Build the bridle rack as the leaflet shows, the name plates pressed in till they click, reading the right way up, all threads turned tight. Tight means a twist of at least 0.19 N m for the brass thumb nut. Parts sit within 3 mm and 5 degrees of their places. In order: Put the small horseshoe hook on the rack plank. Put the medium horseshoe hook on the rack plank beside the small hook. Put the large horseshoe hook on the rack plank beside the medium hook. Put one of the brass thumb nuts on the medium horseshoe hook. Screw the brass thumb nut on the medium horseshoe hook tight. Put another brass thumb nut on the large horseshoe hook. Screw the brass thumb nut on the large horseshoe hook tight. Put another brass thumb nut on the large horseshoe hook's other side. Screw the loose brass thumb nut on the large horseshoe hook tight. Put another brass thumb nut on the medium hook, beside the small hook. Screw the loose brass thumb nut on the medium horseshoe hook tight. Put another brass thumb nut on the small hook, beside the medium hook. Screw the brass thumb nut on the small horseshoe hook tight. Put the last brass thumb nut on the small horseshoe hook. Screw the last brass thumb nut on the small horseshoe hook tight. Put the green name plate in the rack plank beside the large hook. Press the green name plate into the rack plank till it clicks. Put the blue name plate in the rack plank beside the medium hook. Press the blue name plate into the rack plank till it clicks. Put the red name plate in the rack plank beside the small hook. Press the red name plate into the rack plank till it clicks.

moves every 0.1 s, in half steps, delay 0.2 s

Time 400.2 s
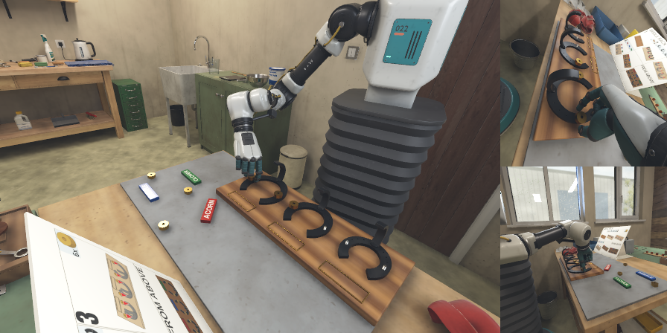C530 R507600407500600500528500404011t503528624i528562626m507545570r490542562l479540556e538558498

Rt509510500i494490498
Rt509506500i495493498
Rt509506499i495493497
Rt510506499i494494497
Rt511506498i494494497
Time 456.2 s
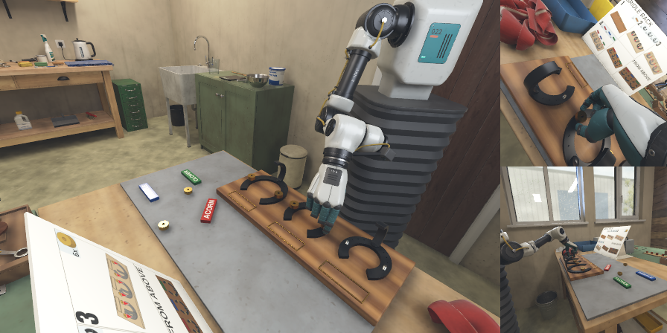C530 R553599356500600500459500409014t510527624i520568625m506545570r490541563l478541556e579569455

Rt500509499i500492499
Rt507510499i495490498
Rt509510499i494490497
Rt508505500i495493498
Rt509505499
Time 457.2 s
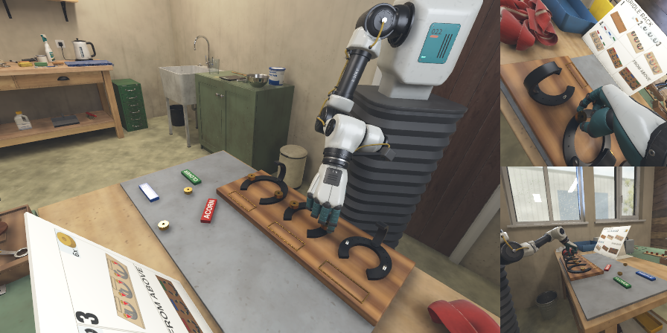C530 R553599356501600500459500409005t504534624i523562626m506545570r490541563l478541556e579569455

Ri497491497
Rt508511497
Rt503499500i498501500
Rt502496500i499504500
Rt500496500
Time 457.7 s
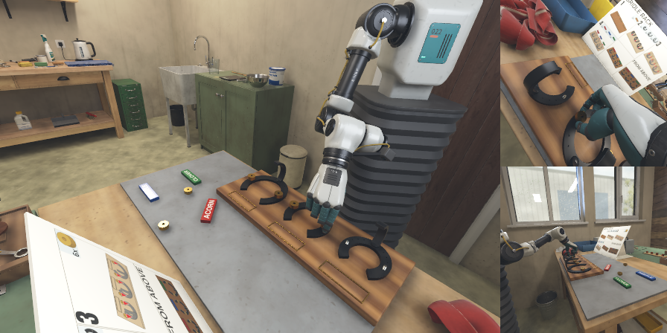C530 R553599356500600500459500409009t514531624i516565625m506545570r490541563l478541556e579569455

Rt494498499i505502499
Rt488502500i511498500
Rt485507500i514494500
Rt489508500i510492500
Rt497509499i503492499
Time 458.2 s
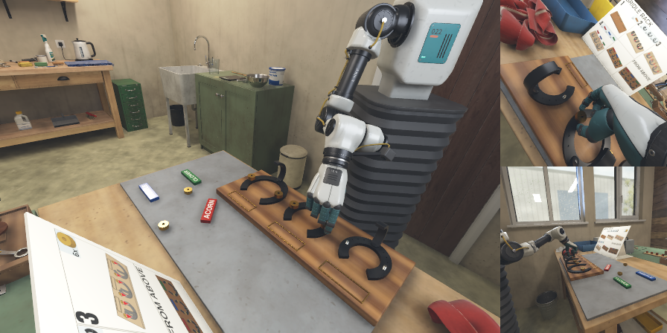C530 R553599356500600500459500409013t507528624i523567625m506545570r490541563l478541556e579569455

Rt505510499i497491498
Rt508510499i494490498
Rt509506500i495493498
hold
Rt509506499i495494497
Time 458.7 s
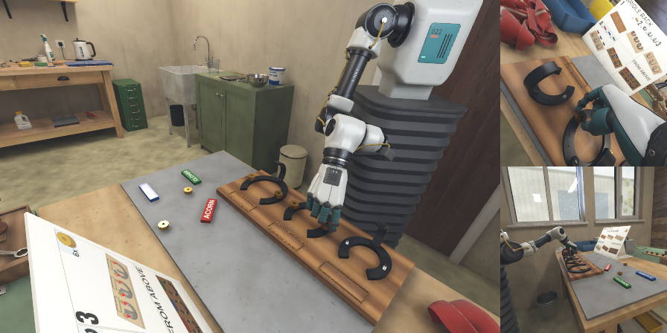C530 R553599356500600500459500409001t501537624i527559626m506545570r490541563l478541556e579569455

Rt510506498i495494497
Rt511506498i494494497
Rt512507497i494493497
Rt512508497i494492497
Rt511509497
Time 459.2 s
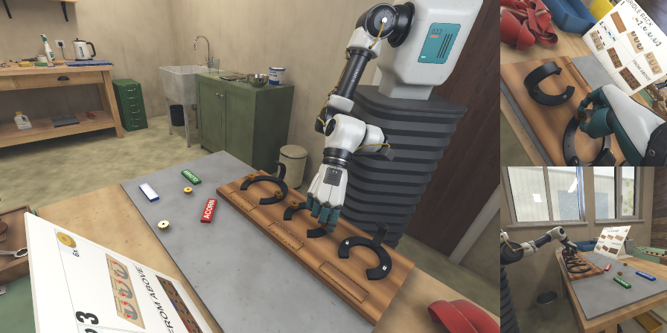C530 R553599356500600500459500409005t505533624i522563625m506545570r490541563l478541556e579569455

hold
Rt504500500i498500500
Rt503497500i498503500
Rt502496500i498504500
Rt498498500i503503500
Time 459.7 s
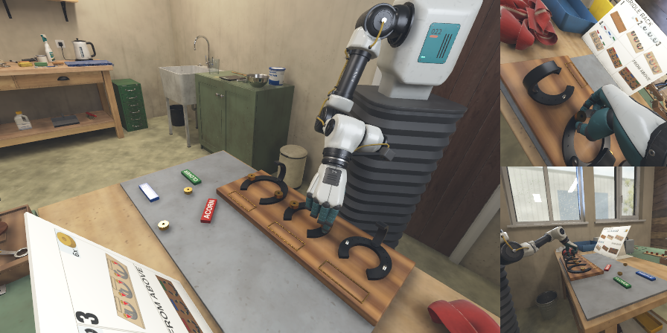C530 R552599356500600500459500409011t513529624i515565626m506545570r490541563l478541556e579569455

Rt490501500i509500500
Rt485505500i513495500
Rt486508500i512492500
Rt494508499i506492499
Rt502510499i499491498
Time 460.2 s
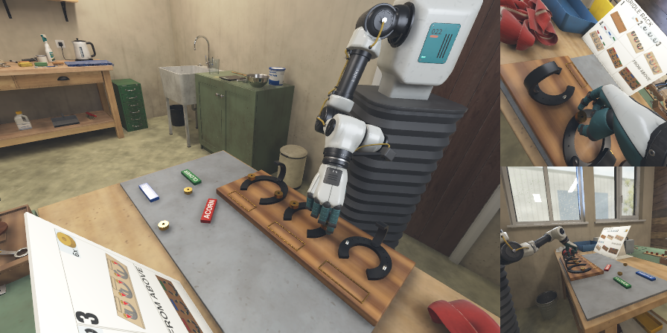C530 R553599356500600500459500409011t503529625i526566626m506545570r490541563l478541556e579569455

Rt508510499i495490498
Rt510507500i495492498
Ri495493498
Rt509506499
Rt510506498i495493497
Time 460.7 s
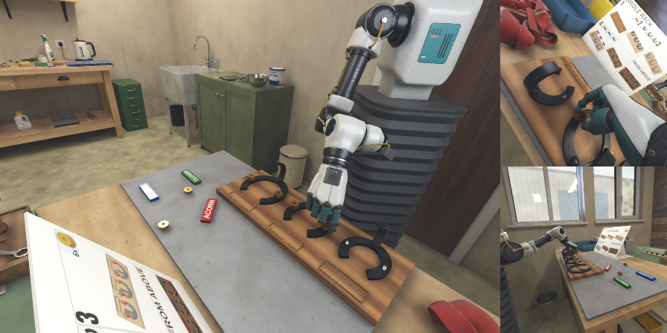C530 R553599356500600500459500409001t501536624i528559626m506545570r490541563l478541556e579569455

Rt511506498i494493497
Rt512506498i494493497
Rt512508498i494492497
Rt511509497i495491497
Rt510510497
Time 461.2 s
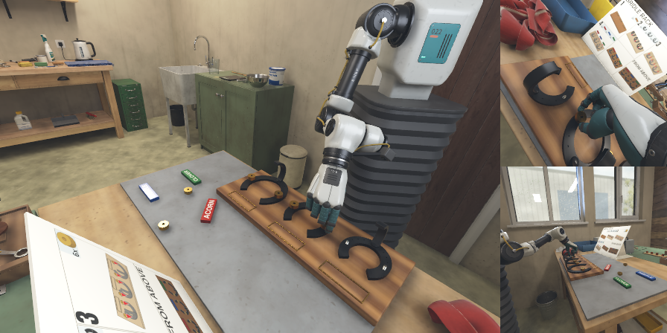C530 R552599356500600500459500409007t507532624i521563626m506545570r490541563l478541556e579569455

Rt505500499i497500499
Rt503498499i499502499
Rt502496500i499504500
Rt500497500i501503500
Rt493499500i506501500
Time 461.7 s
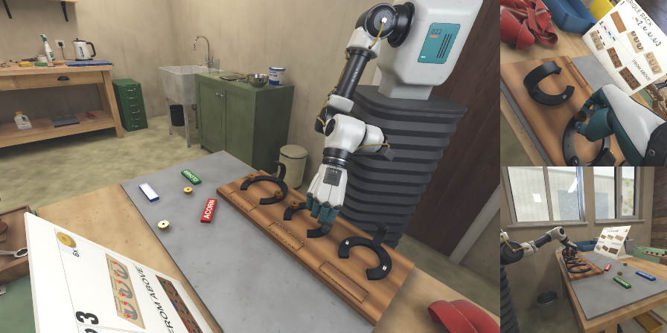C530 R553599356500600500459500409012t514529624i515567625m506545570r490541563l478541556e579569455

Rt487503500i512496500
Rt485507500i514493500
Rt490508500i509492500
Rt498509500i501492499
Rt506510499i496490498
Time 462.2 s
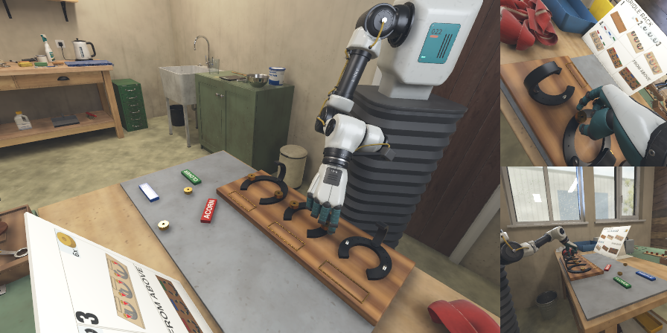C530 R553599356500600500459500409010t503530624i527565626m506545570r490541563l478541556e579569455

Rt509510498i494490497
Rt509506499i496493498
Ri496494498
Rt509505499i495494497
Rt510505498i494494497
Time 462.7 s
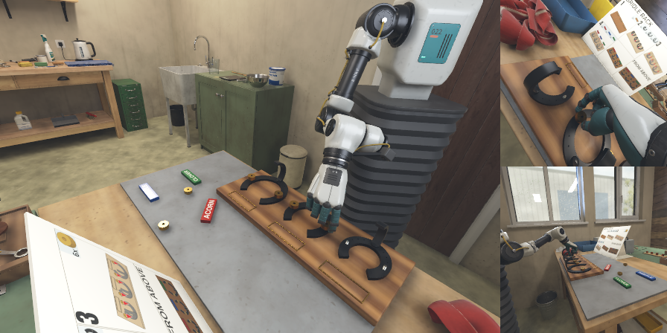C530 R553599356500600500459500409000t502537624i527559625m506545570r490541563l478541556e579569455

Rt511506498i494494497
Rt511507497i494493497
Rt510508497i494492497
Rt510509497
hold
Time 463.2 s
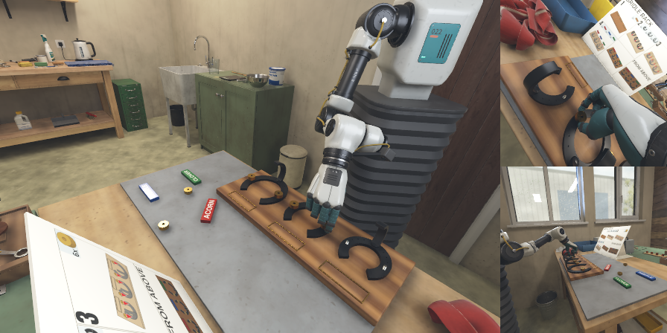C530 R553599356500600500459500409007t509532624i520563625m506545570r490541563l478541556e579569455

Rt503499500i499501500
Rt502496500i499504500
Rt501496500i499504500
Rt496498500i504503500
Rt489501500i510499500
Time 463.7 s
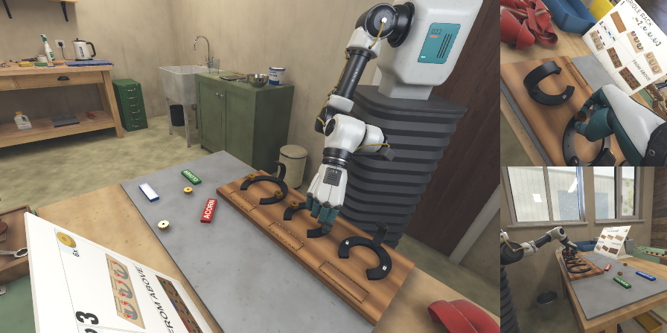C530 R553599356500600500459500409012t515528624i515567625m506545570r490541563l478541556e579569455

Rt485506500i514495500
Rt487508500i512493500
Rt495509499i504492499
Rt503510499i497491498
Rt508510499i494489498
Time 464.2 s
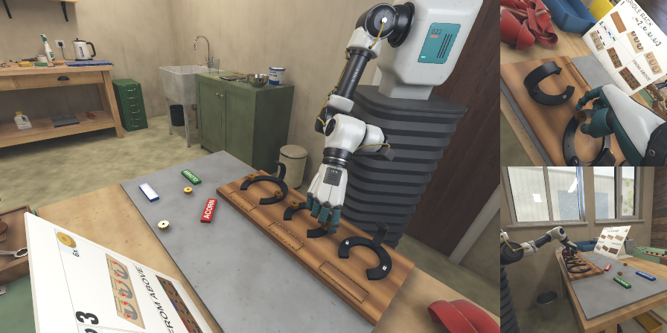C530 R553599356500600500459500409006t499533624i530563625m506545570r490541563l478541556e579569455

Rt509506500i495493499
R502498502
Rt509505499i496494497
Rt510505498i495494497
Rt511505498i494494497
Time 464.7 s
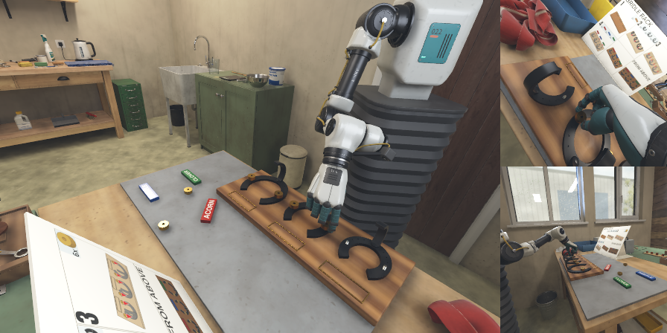C530 R553599356500600500459500409001t502537624i526559626m506545570r490541563l478541556e579569455

Rt511506498i493493497
Rt511507498i494492497
Rt510509497i495491497
Rt509510497
Rt505500500i499500500
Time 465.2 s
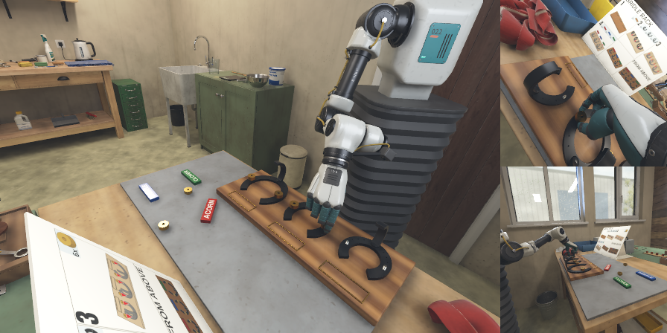C530 R553599356500600500459500409008t510531624i518564626m506545570r490541563l478541556e579569455

Rt503498500i499503500
Rt502496500i499504500
Rt498497499i501503499
Rt492499499i508500499
Rt486504500i513496500
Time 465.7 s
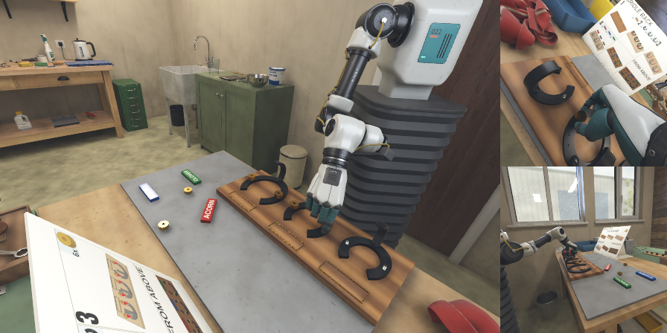C530 R553599357500600500459500409013t515528624i515568626m506545570r490541563l478541556e579569455

Rt486508500i514493500
Rt492509500i508492500
Rt500509499i500491499
Rt507510499i495490498
Rt508509499i494490497
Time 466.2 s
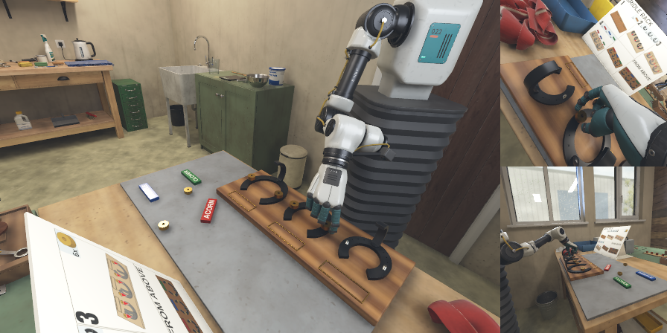C530 R553599357500600500459500409003t499535624i530561625m506545570r490541563l478541556e579569455

Rt509506500i495492498
Rt509505499i495493497
Rt509505499i494493497
Rt510506498i494493497
Rt511506498i494493497
Rt511507497i494492497
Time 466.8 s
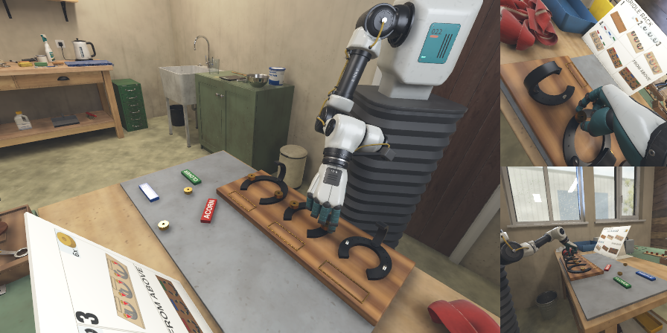C530 R553599356500600500459500409003t503535624i526561625m506545570r490541563l478541556e579569455

Rt511509497i494491497
Rt510510497
Ri499490497
Rt503499500i499501500
Rt502496500i500504500
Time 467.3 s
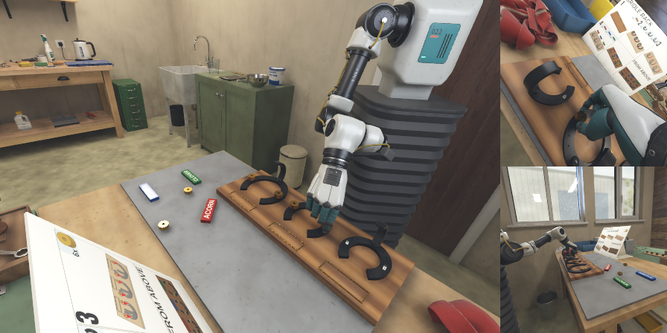C530 R552599356500600500459500409009t512530624i516564626m506545570r490541563l478541556e579569455

Rt500496499
Rt494498499i505502499
Rt488502500i511498500
R502498500t485507500i514494500
Rt489509500i510492500
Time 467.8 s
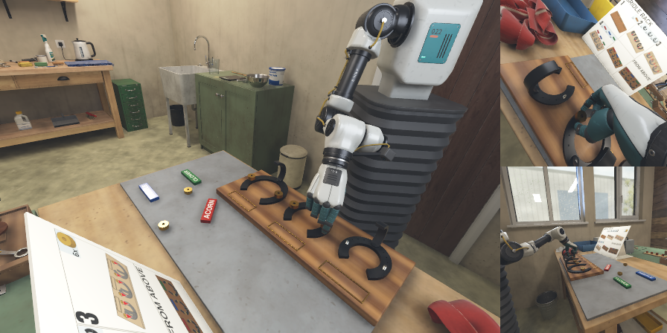C530 R553599357500600500459500409015t514527624i516568625m506545570r490541563l478541556e579569455

Rt497509500i503492499
Rt505510499i497490498
R502496500t508510499i494490497
Rt509506500i495492498
Ri495493498
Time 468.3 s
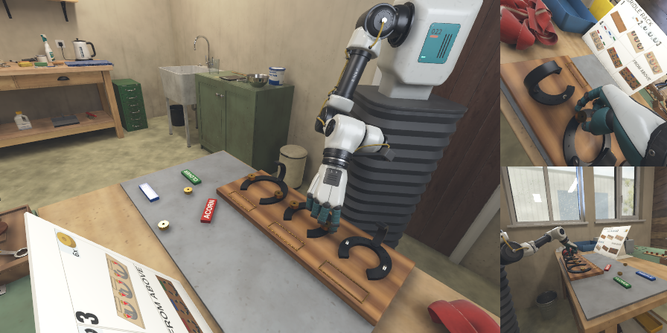C530 R553599356500600500459500409001t500537624i529560625m506545570r490541563l478541556e579569455

Rt510505499i495493498
Rt511506498i495493497
Rt511506498i494493497
Rt512507497i494492496
Rt511508497i494492497
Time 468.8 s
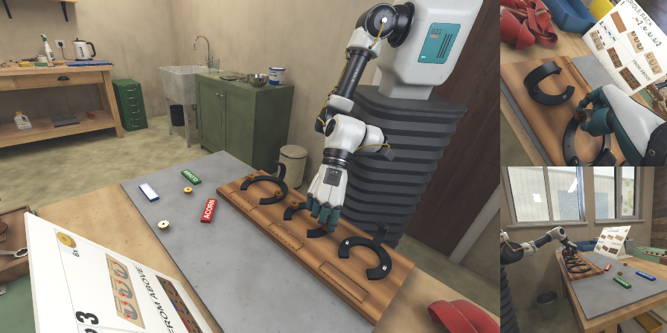C530 R553599356500600500459500409004t503535624i525562626m506545570r490541563l478541556e579569455

Rt510510497i496491497
hold
Rt503500500i498500500
Rt502497500i499503500
Rt501496500i499504500
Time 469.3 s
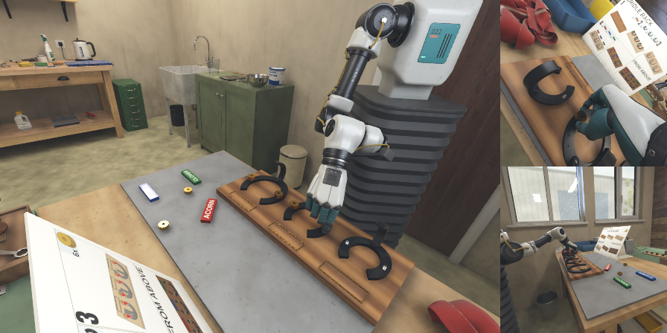C530 R552599356500600500459500409009t514531624i516564625m506545570r490541563l478541556e579569455

Rt497497499i502503499
Rt490500499i508500499
Rt485505500i513495500
Rt487508500i513493500
Rt494508500i507492500
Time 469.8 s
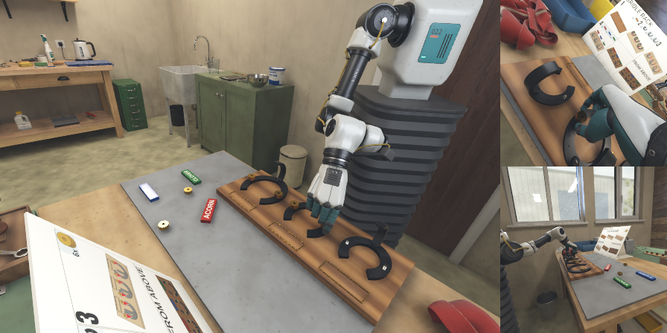C530 R553599356500600500459500409014t511527624i518568625m506545570r490541563l478541556e579569455

Rt502509500i499491499
Rt507510499i494490498
Rt509507500
hold
Rt509505499i496494498
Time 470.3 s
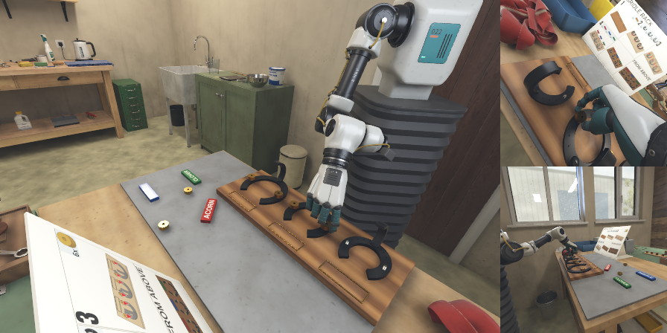C530 R553599356500600500459500409000t501537624i528558625m506545570r490541563l478541556e579569455

Rt509505498i495494497
Rt510505498i494494497
Rt511506498i494493497
Rt511507497i494493497
Rt510509497i494492497
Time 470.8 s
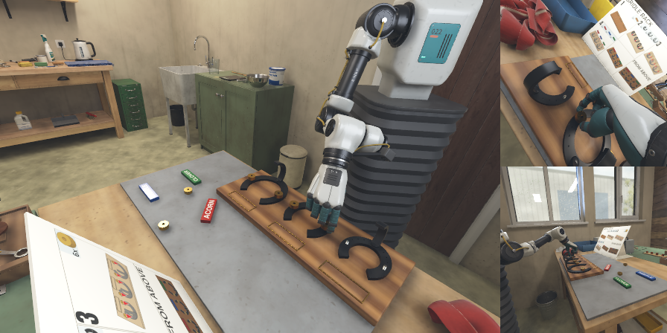C530 R553599356500600500459500409004t505534624i524561625m506545570r490541563l478541556e579569455

Rt509510497i497491497
Rt505500500i498500500
Rt502498499i499503500
Rt502496499i499504500
Rt499497500i501503500
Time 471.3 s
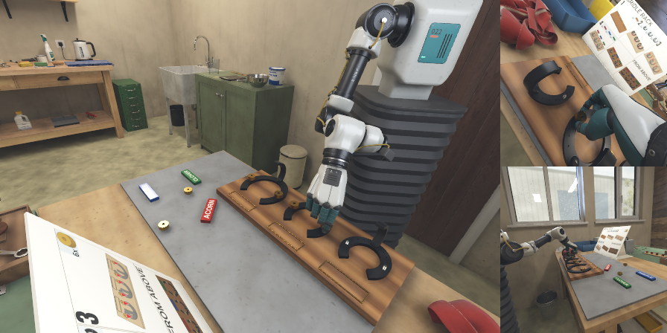C530 R552599356500600500459500409009t513531624i515564625m506545570r490541563l478541556e579569455

Rt493499500i506501500
Rt487503500i512497500
Rt485507500i513493500
Rt490508500i509492500
Rt499509500i502492499
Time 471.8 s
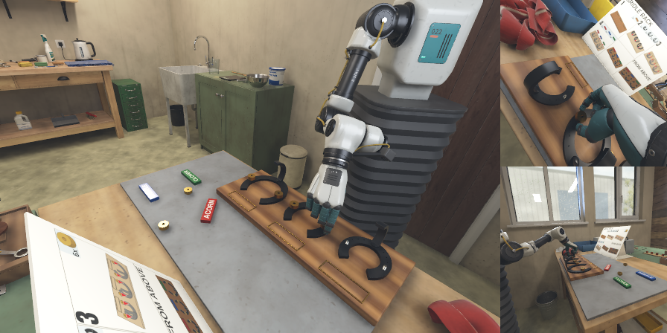C530 R553599356500600500459500409013t508528624i521567626m506545570r490541563l478541556e579569455

Rt506510499i496491498
Rt508510499i494490497
Rt508506500i495493498
Rt509505500i496494498
Rt509505499i495494498
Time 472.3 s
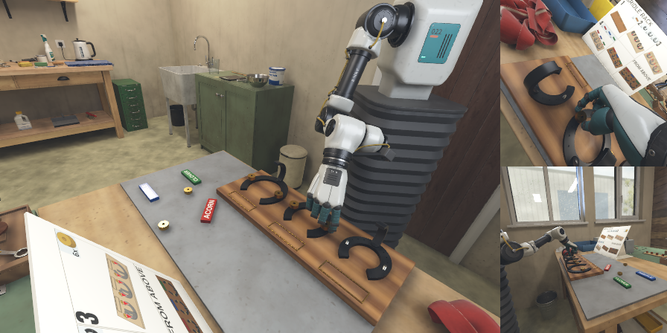C530 R553599356500600500459500409000t501537624i528559625m506545570r490541563l478541556e579569455

Rt510505498i495494497
Rt511506498i494494497
Rt511507497i494493496
R502498502t511508497i494492497
Rt510510497
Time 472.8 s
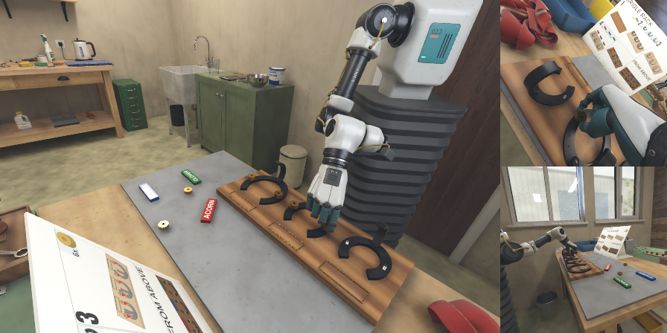C530 R553599356500600500459500409005t505533624i523562626m506545570r490541563l478541556e579569455

hold
Rt504500500i498501500
Rt503496500i499504500
hold
Rt496498499i504502499
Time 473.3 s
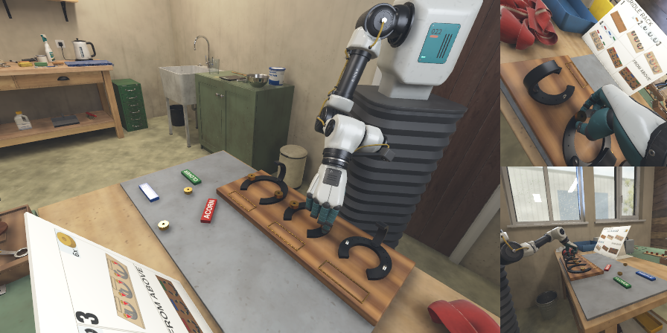C530 R552599356500600500459500409009t513531624i516565625m506545570r490541563l478541556e579569455

Rt489501500i510499500
Rt484506500i513495500
Rt487508500i512493500
Rt495509499i505492499
Rt504510499i498491498
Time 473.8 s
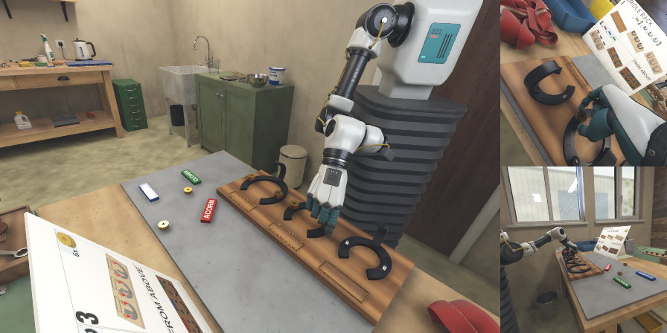C530 R553599356500600500459500409012t505528624i524567625m506545570r490541563l478541556e579569455

Rt508510499i494489498
Rt509506500i494492499
Ri495493498
Rt509506499i495493497
Rt510506499i495494497
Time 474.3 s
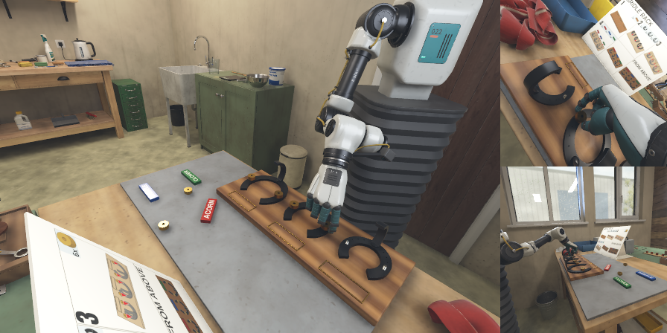C530 R553599356500600500459500409001t501537624i527559626m506545570r490541563l478541556e579569455

Rt511506498i494493497
Rt512507497i494493497
Rt512508497i494492497
Rt511509497
Rt510510497i498490497
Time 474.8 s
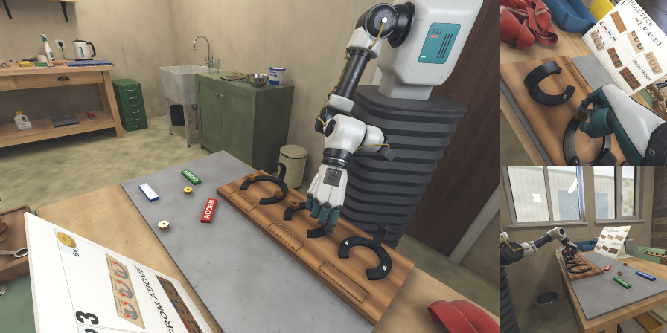C530 R553599356500600500459500409006t506533624i521563626m506545570r490541563l478541556e579569455

Rt504500500i498500500
Rt503497500i499503500
Rt502496500i499504500
Rt499497499i502502499
Rt492500499i508500499
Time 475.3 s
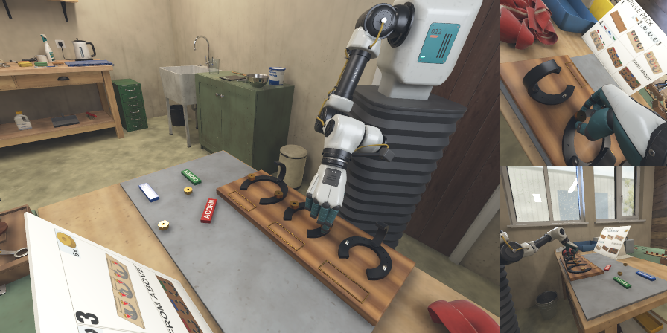C530 R552599357500600500459500409011t513529624i515566626m506545570r490541563l478541556e579569455

Rt486504500i512496500
Rt486507500i513493500
Rt492508500i508492500
Rt500509500i500491499
Rt507510499i495490498
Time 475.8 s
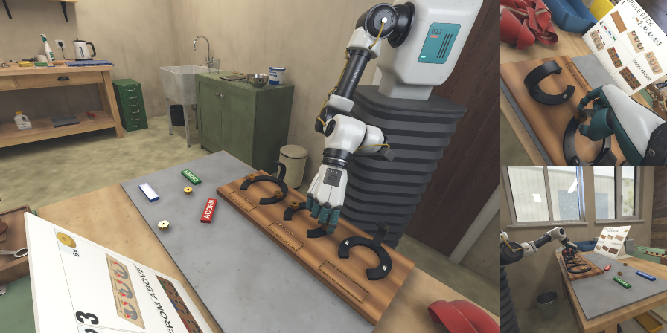C530 R553599356500600500459500409010t502530624i527565625m506545570r490541563l478541556e579569455

Rt508510499i494490497
Rt509506500i495493498
Rt509505500
Rt510505499i495494498
Rt510506498i494493497
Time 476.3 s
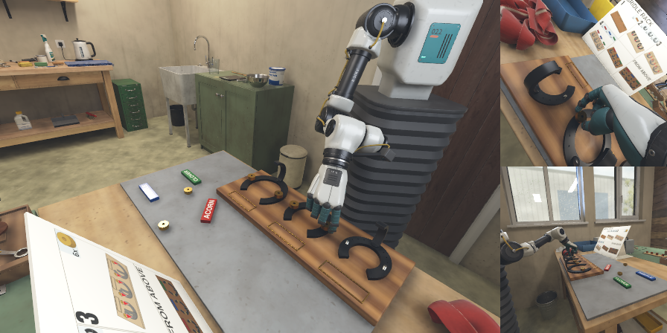C530 R553599356500600500459500409001t501537624i527559625m506545570r490541563l478541556e579569455

Rt511506497i494493496
Rt511508497i494492496
Rt510509497i494491497
Rt509510497
hold
